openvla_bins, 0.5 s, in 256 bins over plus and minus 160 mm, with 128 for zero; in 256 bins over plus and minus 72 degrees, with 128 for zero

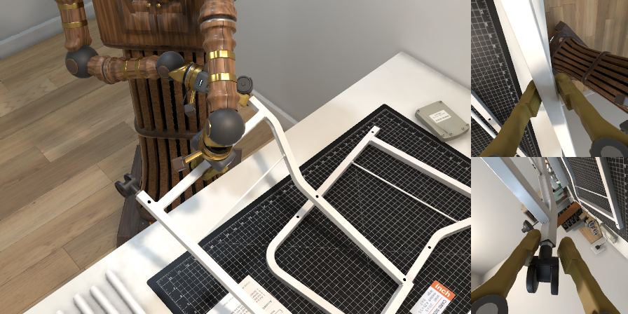R 22 -142 1297, 88 42 -20, 28 -15 95, 25. L -72 25 1178, -25 39 89, -72 -69 10, 17. Camera 1878, 1 -65 -76

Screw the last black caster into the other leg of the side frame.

127 129 127 127 127 127 23 128 128 128 128 128 128 1
